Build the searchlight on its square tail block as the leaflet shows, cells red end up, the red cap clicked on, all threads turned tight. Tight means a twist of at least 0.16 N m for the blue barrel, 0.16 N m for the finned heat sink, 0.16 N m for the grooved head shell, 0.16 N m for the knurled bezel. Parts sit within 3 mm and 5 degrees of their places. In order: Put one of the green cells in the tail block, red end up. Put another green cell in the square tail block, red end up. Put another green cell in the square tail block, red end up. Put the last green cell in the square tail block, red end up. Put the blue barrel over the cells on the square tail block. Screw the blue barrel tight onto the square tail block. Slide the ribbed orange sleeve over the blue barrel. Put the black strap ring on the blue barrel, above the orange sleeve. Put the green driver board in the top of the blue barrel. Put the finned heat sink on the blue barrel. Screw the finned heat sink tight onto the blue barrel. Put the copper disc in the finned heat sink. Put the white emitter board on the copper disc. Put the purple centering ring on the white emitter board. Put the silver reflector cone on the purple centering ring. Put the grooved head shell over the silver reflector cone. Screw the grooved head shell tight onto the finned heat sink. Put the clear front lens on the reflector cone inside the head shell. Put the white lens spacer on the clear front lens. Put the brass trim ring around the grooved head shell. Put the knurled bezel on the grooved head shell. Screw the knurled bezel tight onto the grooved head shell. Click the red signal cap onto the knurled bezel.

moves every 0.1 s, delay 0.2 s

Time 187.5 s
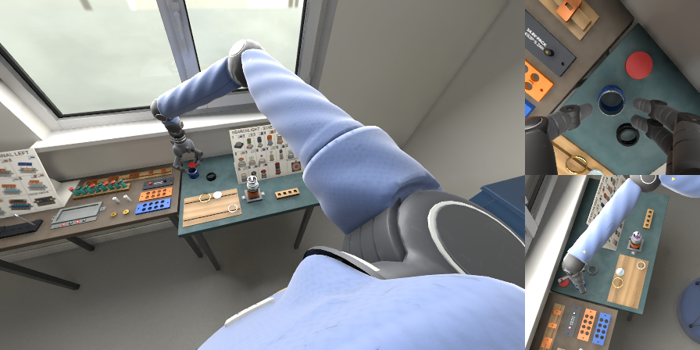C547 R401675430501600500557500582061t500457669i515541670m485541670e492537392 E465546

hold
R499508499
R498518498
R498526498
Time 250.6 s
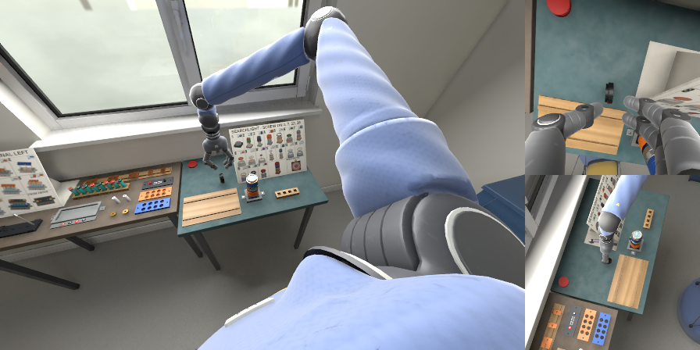C547 R450655412500600501589500545029t500475674i515527676m485526676e544522401 E465546

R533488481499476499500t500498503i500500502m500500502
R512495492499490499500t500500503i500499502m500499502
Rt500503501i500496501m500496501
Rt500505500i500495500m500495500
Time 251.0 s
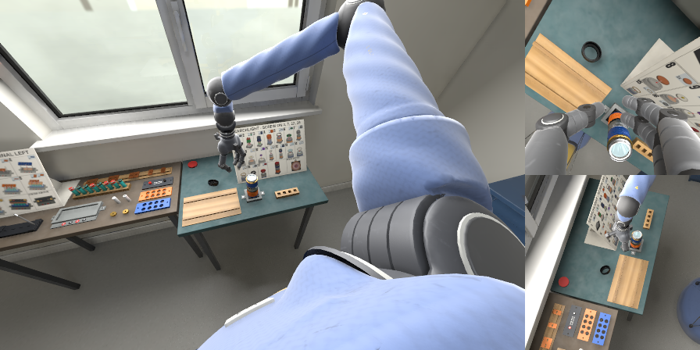C546 R466649404499600501564500577027t500475676i515525678m485525678e563514399 E465546

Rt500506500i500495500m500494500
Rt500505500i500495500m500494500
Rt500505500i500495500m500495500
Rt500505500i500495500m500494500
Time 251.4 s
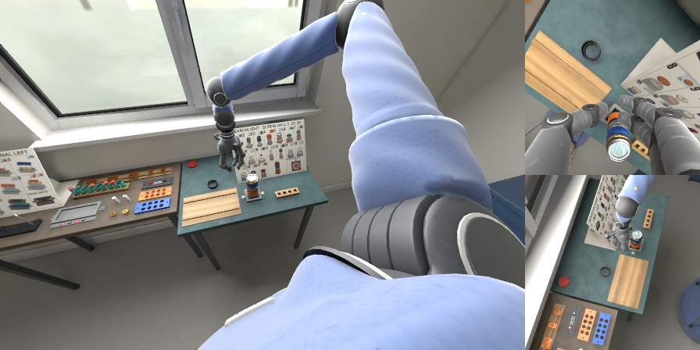C547 R466649404500600500563500578015t500482677i515519678m485519678e563514398 E465546

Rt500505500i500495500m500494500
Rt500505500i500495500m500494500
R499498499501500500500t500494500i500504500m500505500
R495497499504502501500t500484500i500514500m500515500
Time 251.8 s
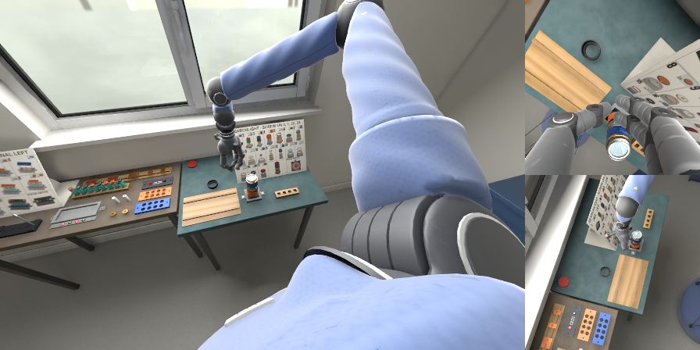C547 R466649404500600500563500578003t500488677i515514678m485512678e562514398 E465546

R491497498508503502500t500479500i500520500m500523500
R488497498510504503500t500476500i500522500m500525500
R487498498511505503500t500478500i500522500m500522500e494509503
R486500498512506504500e494516505
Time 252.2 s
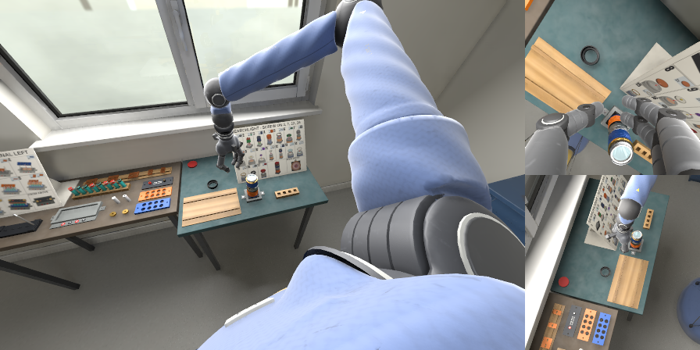C547 R464649404498600508565495576035t500471677i515528678m485528679e561514398 E465546

R485503499514506504500e487514505
R484505499515506505500
R482506498515507505500
R482507498515507506500
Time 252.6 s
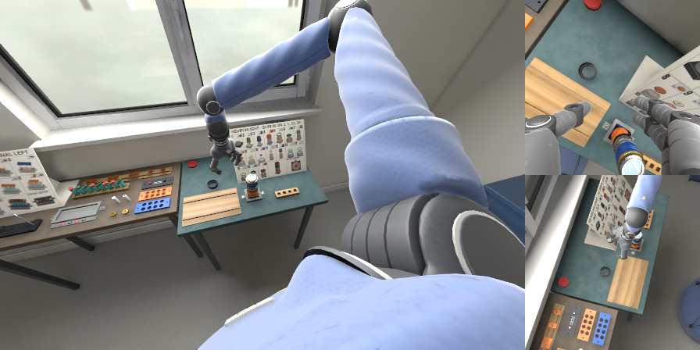C547 R458649404495597525572486568071t500453677i515546678m485545678e557517400 E465546

R482507499515506506500
R483509499516506506500
R482511498516506507500
R481511498516506508500e452512499
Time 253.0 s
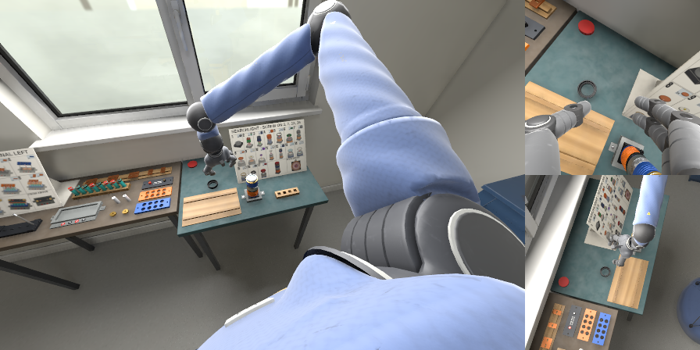C547 R450652405490589545580480557071t500452677i515546678m485546678e545519401 E465546

R482512499516506508500e442506494
R483514499515506508500e440510492
R483517499514505507500e443518492
R485519499513504507500e443525490
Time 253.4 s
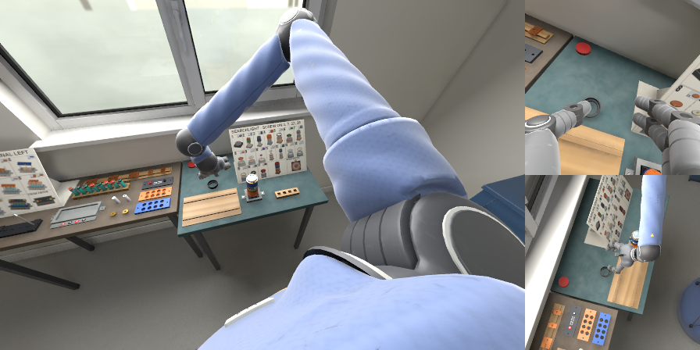C547 R443657406486575564586478545071t500452677i515546678m485546678e524522400 E465546

R486519499513504507500e436520484
R487519498512504506500e432515478
R488519499511503506500e435513475
R491521499508502504500e449520479
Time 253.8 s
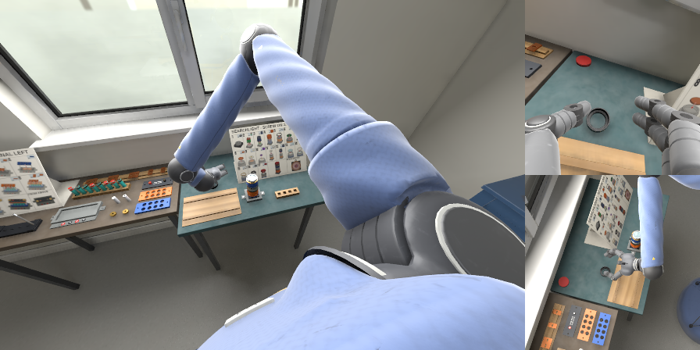C547 R436665406483562577591480536071t500452677i515546678m485546678e500529395 E465546

R495522499506502503500e458518481
R497521500e466515483
R498518499502501501500e478514489
R499509499
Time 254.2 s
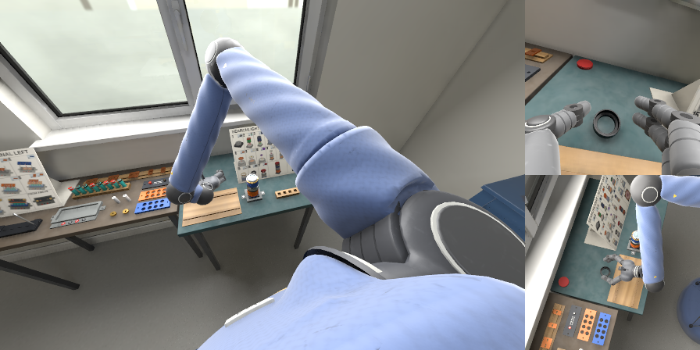C546 R433674406482553583593483532071t500452677i515546678m485546678e478535386 E465546

R500502498501500500500
hold
hold
R500500499
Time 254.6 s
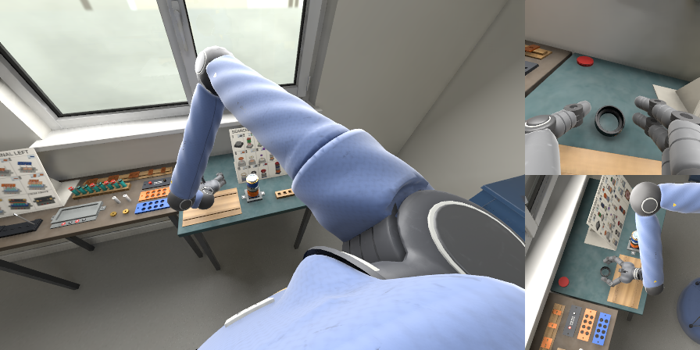C546 R433678406482551584593483531071t500452677i515546678m485546678e471539382 E465546

R501505500500500499500
R502511500
R502513499e505517505
R501512498
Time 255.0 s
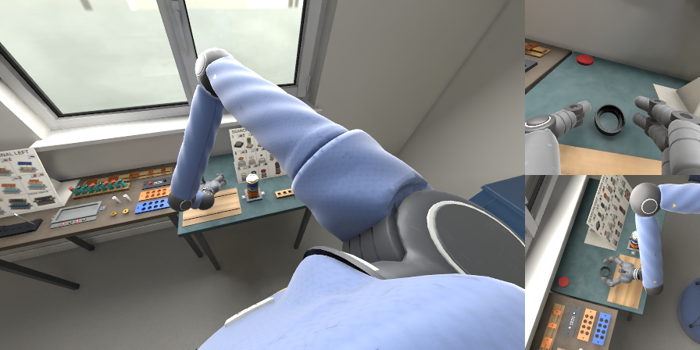C546 R433680407482551584593482531071t500452677i515546678m485546678e471540382 E465546

R500509498
R500506498
R500502499
hold
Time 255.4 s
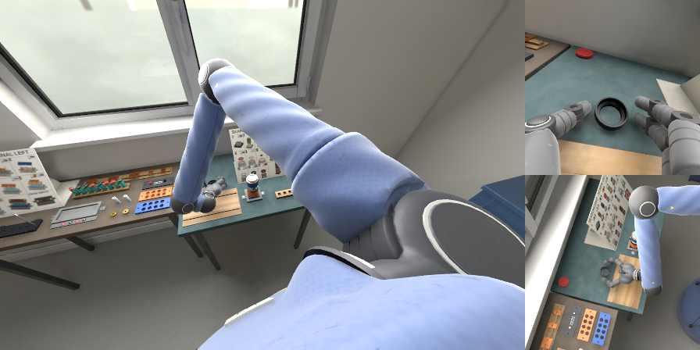C546 R433685407482551584593482531071t500453677i515546678m485546678e471546383 E465546

Rt500508500i500491500m500491500
Rt500502500i500498500m500498500
Rt500506499i500496499m500496499
R501501499t500508499i500496499m500495499
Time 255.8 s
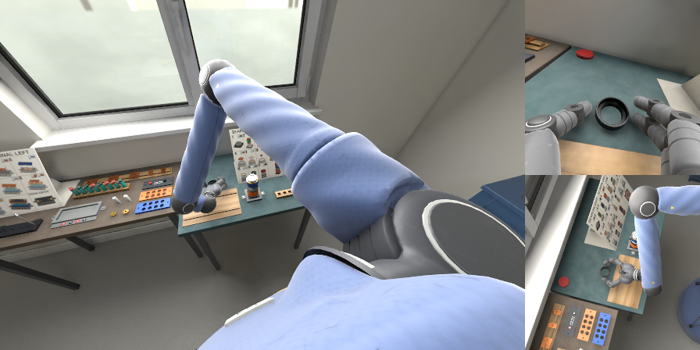C546 R433686407481551584594483531064t500455677i515542678m485542679e472546384 E465546

Ri500495499m500495499
Ri500496500m500496500
Rt500505500i500496500m500496500
Ri500496500
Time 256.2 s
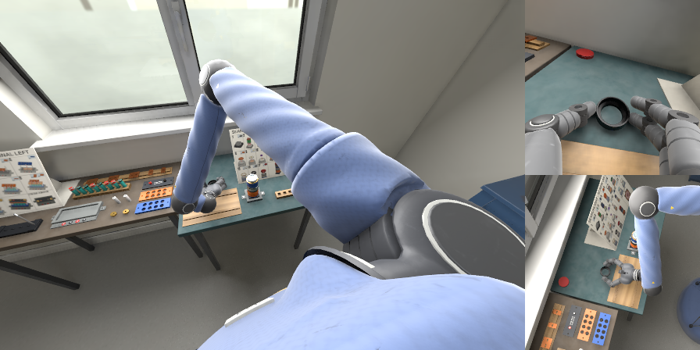C546 R433686407481551584593483531054t500462676i515538677m485538678e472546383 E465546

Rt500505500m500495500
Rt500506499i500497500
Rm500494499
Ri500498500
hold
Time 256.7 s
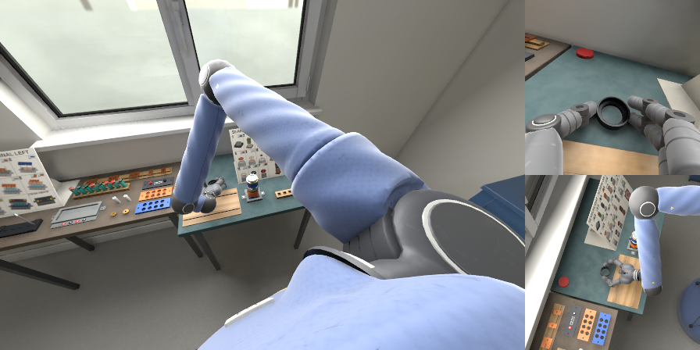C546 R433686407482551584593483531049t500464676i515533677m485537678e472546383 E465546

R501499499t500504500m500495499
R501497499i500501500
R501495499t500503500m500496499
R500491498i500502500
R500487498500501500500t500502499m500497499
R499485499500502502500m500497500
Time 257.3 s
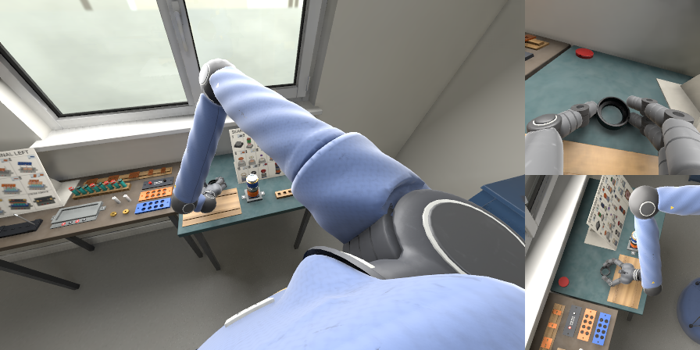C546 R434685407482552584593482531049t500464677i515533677m485537678e472546383 E465546

R499485500499503506500
R499485500498506510500t500503499m500495499
R498485501497509515500t500504500i500499500m500494499
R497485502496512519500e512493506
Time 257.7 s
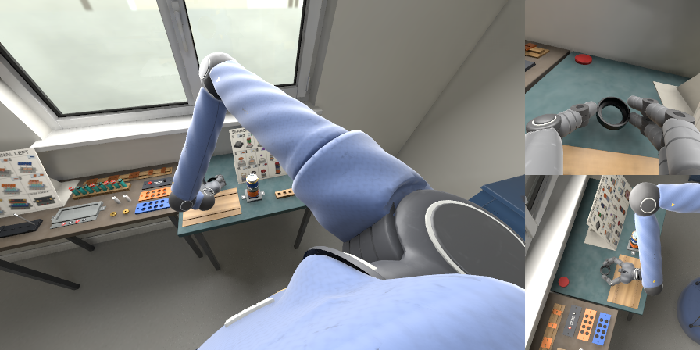C546 R433680407482552584595486529050t500463676i515534677m485538678e473542384 E465546

R497487504495514523500m500494499e502486499
R496489503495516527500t500504499m500495499e501489499
R495492503494519530500t500503499e511497506
R497496505493521533500t500502499i500501500m500496499
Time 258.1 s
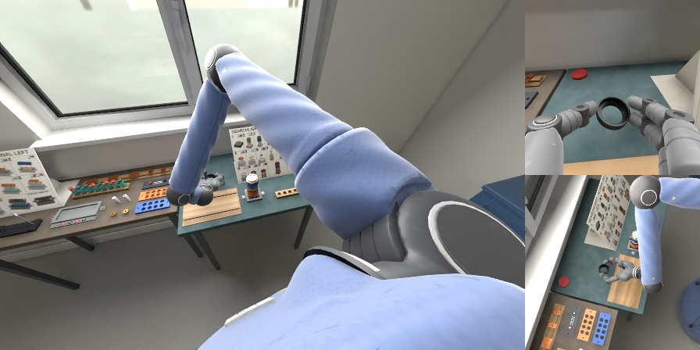C547 R432675408482552584598513513049t500464677i515533677m485537678e476537385 E465546

R496497506492522535500t500501500
R496498506492523537500
R494498505492524540500t500503499
R494499505492526543500t500504499i500499500m500496500e522518512
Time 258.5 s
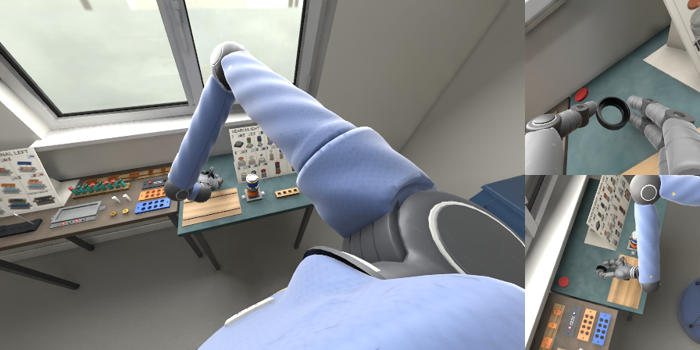C546 R431673411483552584581556482050t500463677i515534677m485537678e482538388 E465546

R494498506491527544500e523517512
R495499506491526543500t500504499m500495499e524518512
R495499506492526542500e524519511
R495499506492525541500m500495499e522520510
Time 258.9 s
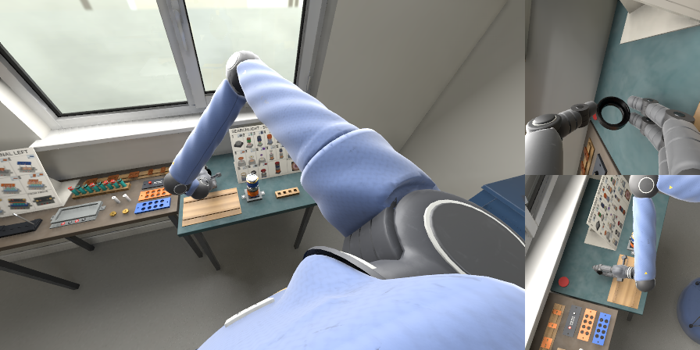C546 R428672414483553583523584452050t500464676i515534677m485538678e490544393 E465546

R495499506492525541500t500503499e513508505
R496502504492524539500t500502500e507505503
R494498505492523538500i500501500e511505505
R496504504492522535500t500503500
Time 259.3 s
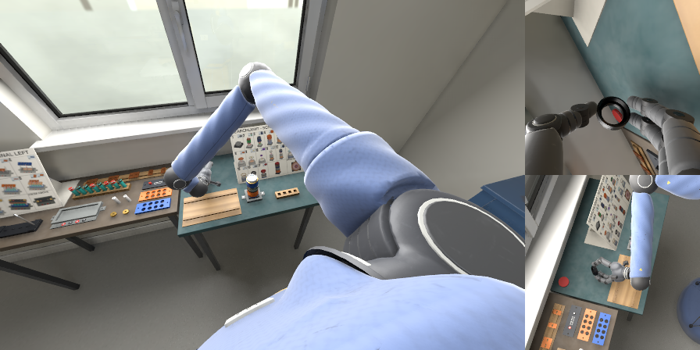C547 R426673417483553583455571446049t500464676i515533677m485538678e497551396 E465546

R496505505493520533500
R496504505494518530500
R496506503495516527500
R497506501496514523500t500502499m500496499e512518503
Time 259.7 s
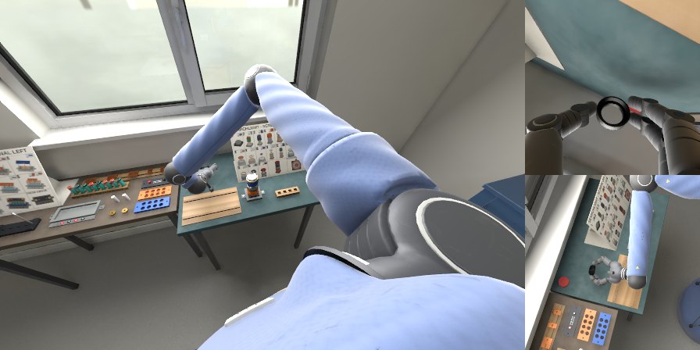C547 R424673420483553583412530463050t500464677i515534677m485537678e502554398 E465546

R497506501496512519500e511515502
R498505500497509515500e510512502
R499506500498506510500t500504499i500499500m500495499e508510502
R499503500499503506500t500505499
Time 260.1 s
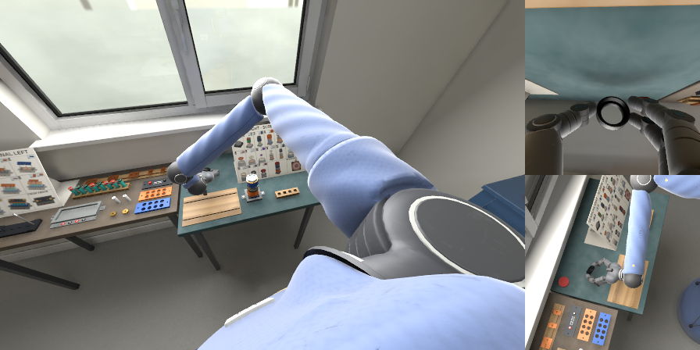C547 R423678421483553583402495483050t500463676i515534677m485537678e507563399 E465546

R500502498i500498500m500494499
R500502497
hold
hold
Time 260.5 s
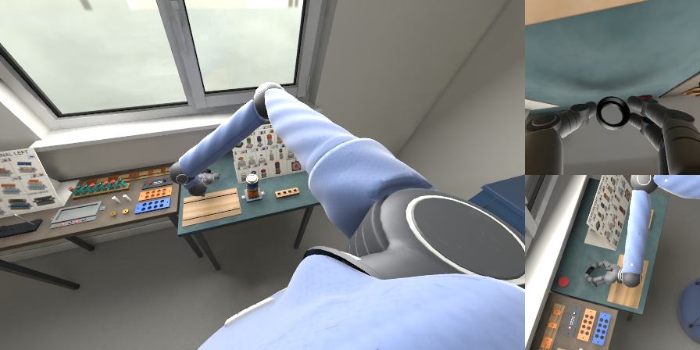C547 R422680422483553583402485489049t500464676i515533677m485537678e508567399 E465546

Ri500501500m500495499
Rt500503500m500496500
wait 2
Ri500501500
Rt500502499m500496499
Ri500502500
R500498498t500501500
Rt500503499i500500501
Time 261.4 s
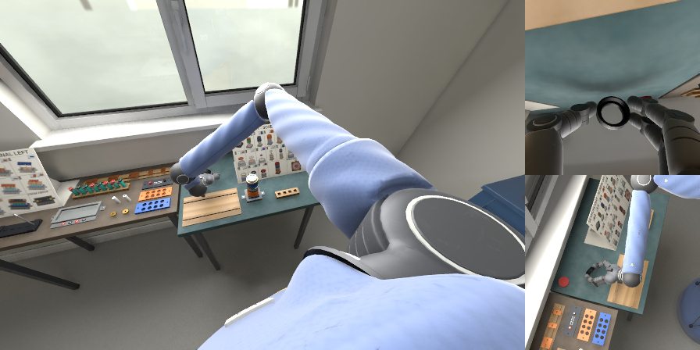C547 R422681422482553583402485489050t500463676i515534677m485537678e509567399 E465546

Rt500505499i500498500m500495499
Rt500506499
R499499498t500505499
R499501498t500504500
R500502498t500503500m500495499
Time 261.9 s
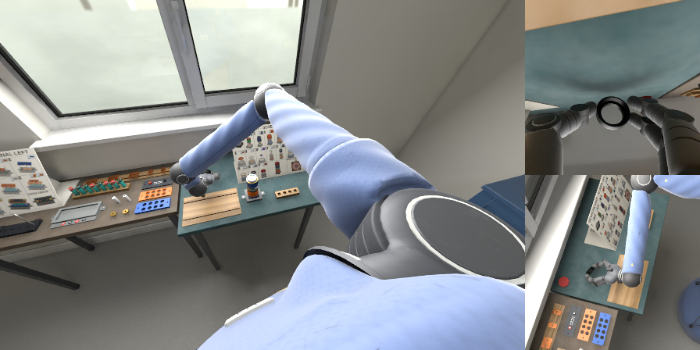C547 R422680422482553583402485489049t500464676i515533678m485537678e509567399 E465546

R500503498i500501500m500496499
R500503498t500502499
R500502498i500502500
R500500499t500501500m500497500
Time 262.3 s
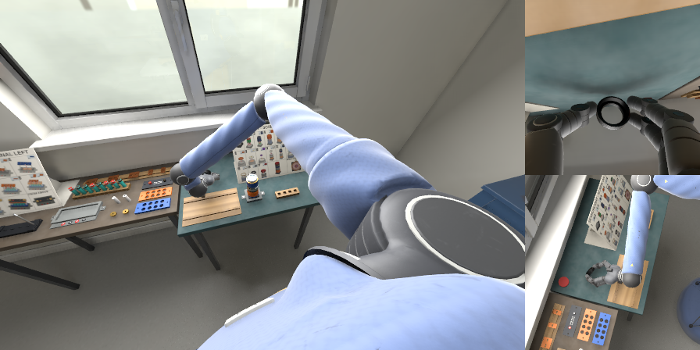C547 R422682422482553583402485489049t500464677i515533678m485537678e508568399 E465546

R500499499t500503500m500496500
R500500499t500504499i500498500m500495499
R500500498t500505499
R500500498t500504499i500499500m500495499
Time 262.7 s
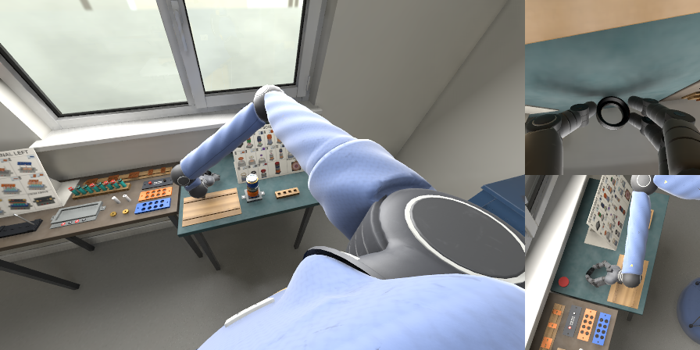C547 R422683422482553583402485489051t500463677i515535678m485537678e508568399 E465546

Rt500503499
R500500499i500501500m500496499
Rt500502500m500496500
R500500498
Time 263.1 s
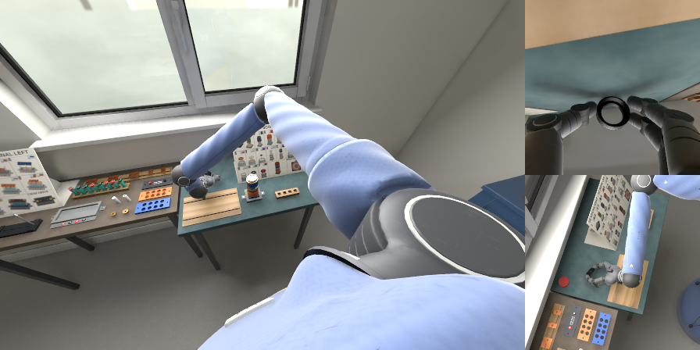C547 R422684422482553583402485489049t500464676i515533678m485537678e508569399 E465546

R500501498t500503500
R500498499
Rt500502499m500495499
hold
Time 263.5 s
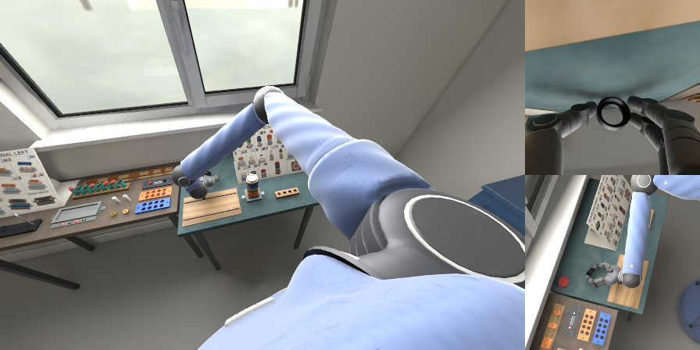C546 R422684422482553583402485489050t500464677i515534678m485538679e508569399 E465546

hold
hold
hold
R500499498t500504500i500499500m500495499
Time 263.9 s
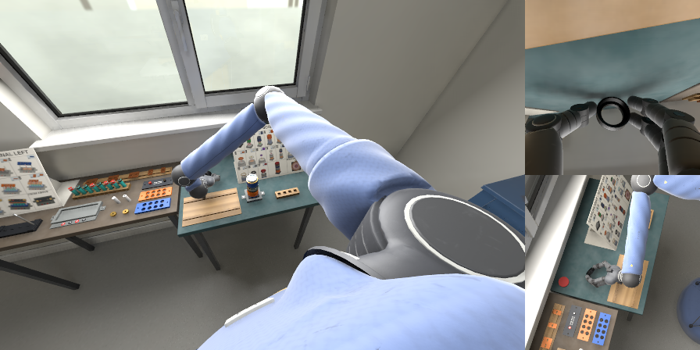C547 R422684422482553583402485489050t500463676i515534678m485538678e508569399 E465546

Rm500494499
R500500497501499500500t500505499
R500500495501498499500t500504499m500495499
R500500494500497499500t500503499
R500500494500497498500t500502500i500501500m500496499
R500500495499496498500
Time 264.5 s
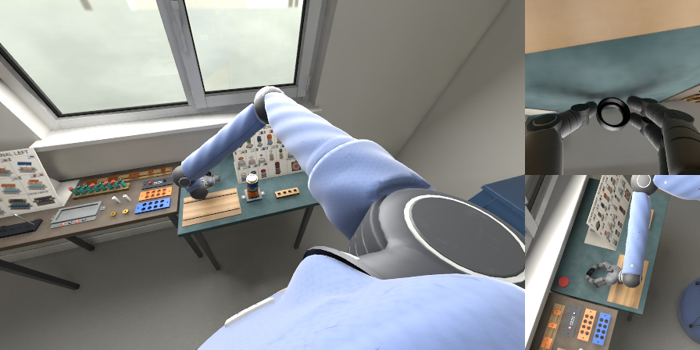C547 R422684421481553583402486487049t500464676i515533678m485538678e508569399 E465546

R500499495496495498500
R500498496494495498500
R500498495492495497500
R500498495490495497500e518475507
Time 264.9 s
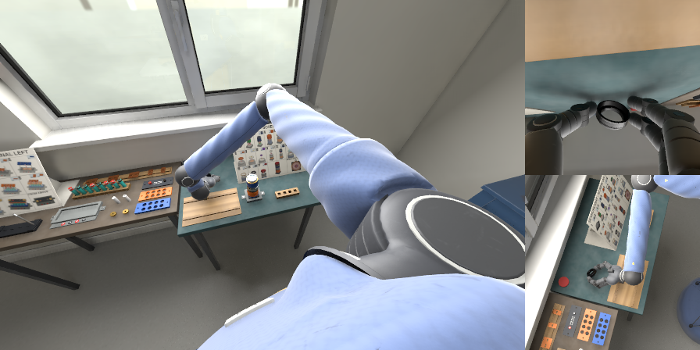C547 R422685419478555581402488482050t500463677i515534678m485538678e511566400 E465546

R500498497490495498500e520476505
R500499497493496499500
R500499497496497499500
R500499498
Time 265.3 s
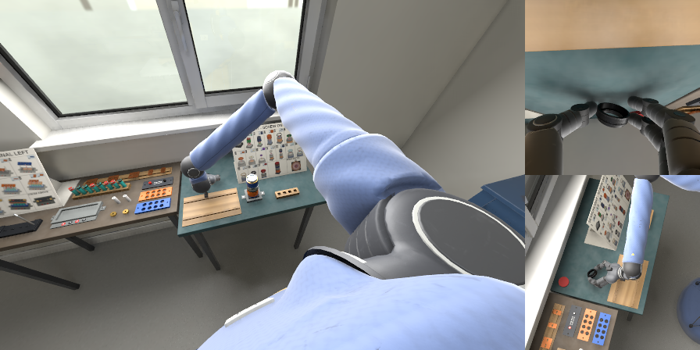C546 R422685418476565572403489477050t500463677i515534677m485537678e517557402 E465546

hold
hold
R500498499496499500500
R500497499492498499500
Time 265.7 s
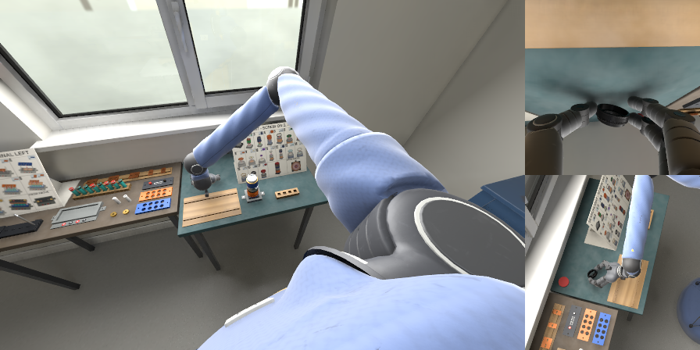C547 R422685418474567569404489475050t500464677i515534677m485537678e519556402 E465546

R501497499488498498500
R500496500486497498500
R499496500484496498500e523489503
R500496500483496497500e518490503
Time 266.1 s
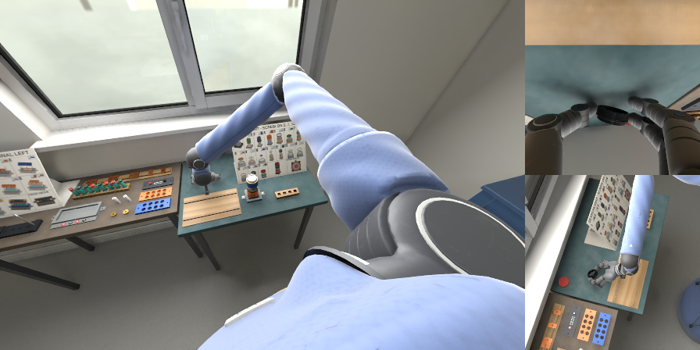C547 R422685418474574562404487475050t500464677i515534677m485537678e524553403 E465546

R499497500483496495500e513494501
R499497501483496495500
R499498500483496494500m500497500
R499499500483496493500e492496499
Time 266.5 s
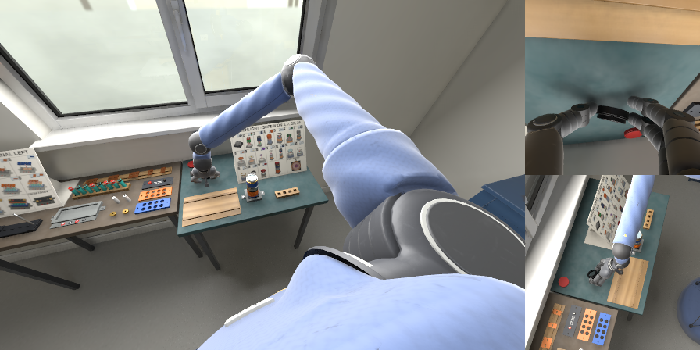C547 R422684417475587542405486473049t500464677i515534677m485537678e531548404 E465546

R498499499485497491500t500501499i500501500
R498499499486498491500
R498499499487498491500
R499500499489498491500t500502500i500499500m500497499
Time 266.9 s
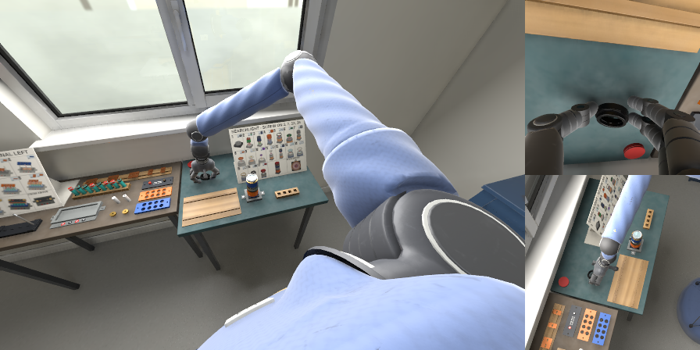C547 R422684417483597519405489470049t500464676i515534677m485537678e529545404 E465546

R498500499492499492500t500503500m500496499
R498500499494499494500
R499499499497500496500t500501500m500499500
Rt500499500i500502500m500501500
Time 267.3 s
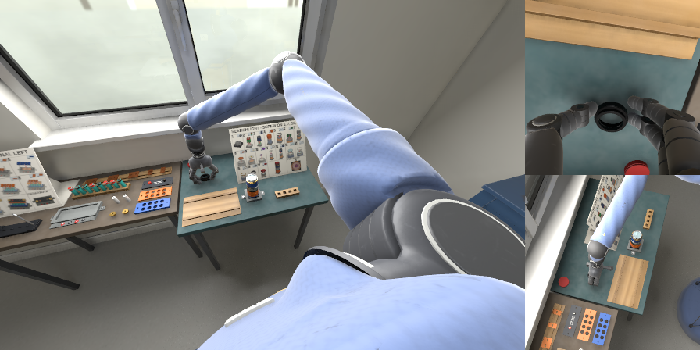C547 R421685416494600503405496469049t500464676i515534677m485536678e520546402 E465546

Rt500497499i500503500m500503500
Rt500496500i500505500m500504500
Rt500495500i500505500m500505500
Rt500494500i500506500m500505500
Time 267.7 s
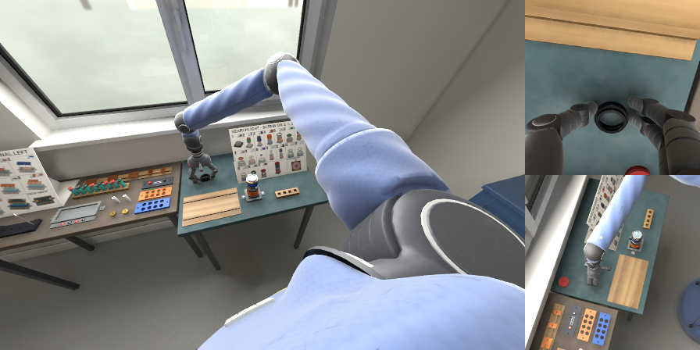C547 R421685416498600500405498469051t500463676i515535677m485538678e517546402 E465546

Rt500495500
hold
Ri500502500
hold
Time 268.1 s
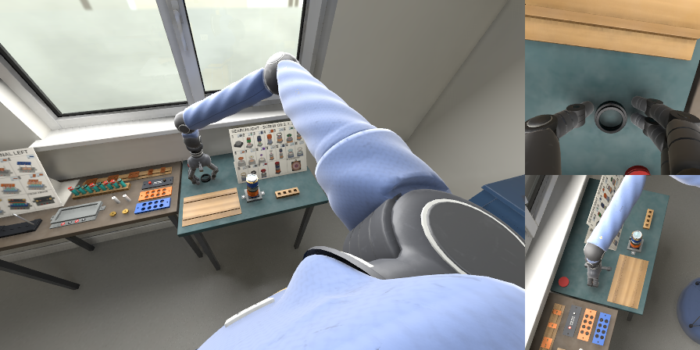C547 R421685417498600500405498469063t500457676i515541677m485543678e517546402 E465546

hold
R499499504
R499500508500500499500
R498501510499500499500
R497501509
R498499506
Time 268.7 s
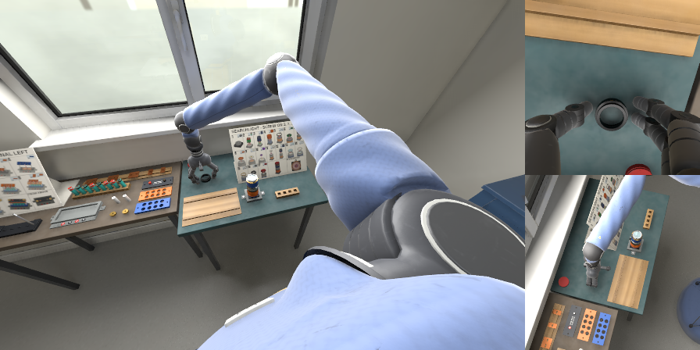C547 R421685419498600500405498469065t500455676i515543677m485544678e516546401 E465546

hold
R500499500t500499501
Rt500504501i500496501m500496500
R500499499t500505500m500495500
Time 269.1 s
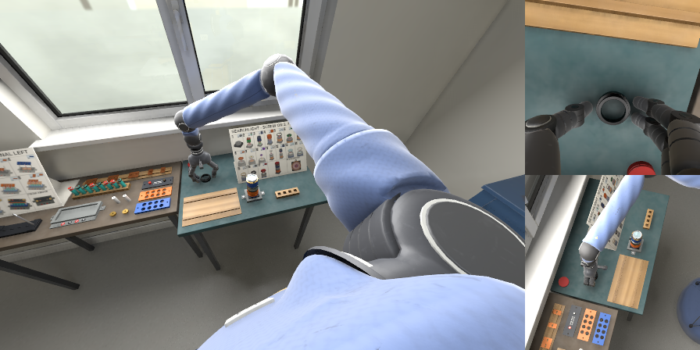C547 R421686421499600499405499469066t500455676i515543677m485544678e515547401 E465546

Rt500505500i500495500m500495500
Rt500505500i500495500m500495500
Rt500505500i500495500m500495500
Rt500505500i500495500m500495500
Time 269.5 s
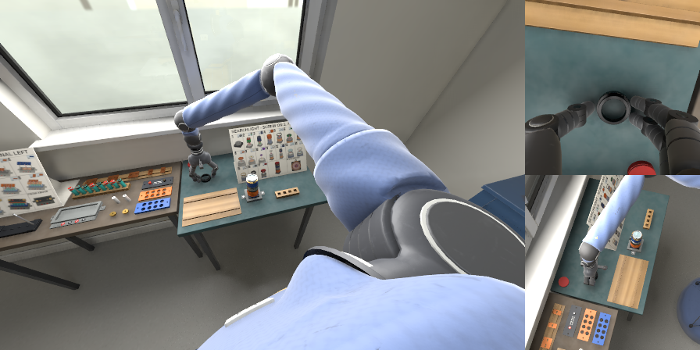C547 R421686422499600500405499469057t500459677i515539678m485539678e515547401 E465546

Rt500505500i500495500m500495500
Rt500503500i500499500m500499500
Rt500508498i500496499m500496499
Rt500513497i500492498m500492498
Rt500514497i500491498m500491498
Rt500514497i500490498m500490498
hold
Ri500489498
hold
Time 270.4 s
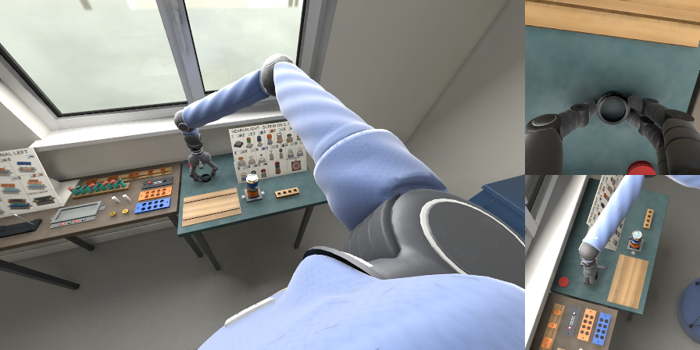C547 R421686422499600500405499469049t500463676i515534678m485534678e514547401 E465546

R500497498500499500500
R502486498500498500500
R505472497500494500500e506480500
R515457492500482500500
R526449487501469500500
R534453485500460500500
